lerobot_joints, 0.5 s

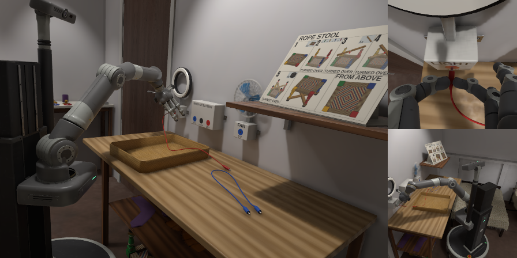R joints -54 36 20 60 -46 64 114, 440 706 169, 39 42 -82, 62 -78 -10, 5, tips 0 -17 159, 30 93 177, 0 11 161, -30 93 177. Torso joints 468. Base. Camera 569 -978 439, 2 98 -22, 100 0 8
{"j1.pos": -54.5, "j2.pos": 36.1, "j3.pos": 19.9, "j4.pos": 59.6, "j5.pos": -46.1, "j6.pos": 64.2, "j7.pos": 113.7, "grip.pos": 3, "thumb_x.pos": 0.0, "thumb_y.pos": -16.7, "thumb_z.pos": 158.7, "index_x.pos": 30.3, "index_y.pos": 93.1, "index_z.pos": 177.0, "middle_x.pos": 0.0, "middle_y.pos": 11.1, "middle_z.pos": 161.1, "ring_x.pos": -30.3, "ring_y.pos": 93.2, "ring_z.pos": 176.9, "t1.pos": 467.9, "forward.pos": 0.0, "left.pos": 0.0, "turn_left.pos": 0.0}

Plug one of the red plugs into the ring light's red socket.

{"j1.pos": -53.6, "j2.pos": 36.5, "j3.pos": 20.6, "j4.pos": 59.1, "j5.pos": -45.0, "j6.pos": 63.6, "j7.pos": 113.5, "grip.pos": 0, "thumb_x.pos": 0.0, "thumb_y.pos": 2.8, "thumb_z.pos": 145.2, "index_x.pos": 30.3, "index_y.pos": 93.8, "index_z.pos": 176.4, "middle_x.pos": 0.0, "middle_y.pos": -17.9, "middle_z.pos": 139.5, "ring_x.pos": -30.3, "ring_y.pos": 94.2, "ring_z.pos": 175.9, "t1.pos": 467.9, "forward.pos": 0.0, "left.pos": 0.0, "turn_left.pos": 0.0}
